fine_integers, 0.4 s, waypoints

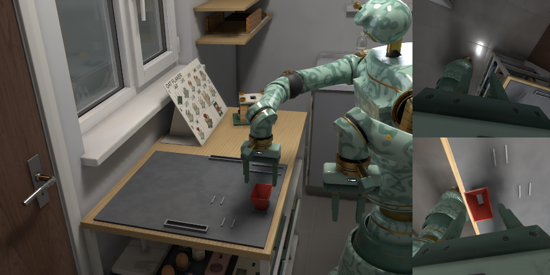R 490 141 111, 0 0 -100, 96 -26 0, 74. L 322 459 208, -1 0 -100, 99 -17 -1, 38. Base. Camera 566 1229 772, 7 -90 -43, -100 -5 -5
49044,14145,11057,24969,19037,-44,7383,32189,45918,20810,-23948,-20210,101,3838,0,0,0

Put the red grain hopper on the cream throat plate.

48657,14102,6625,24881,19149,-68,7383,32186,45908,20819,-23945,-20208,94,3838,-2,-23,1
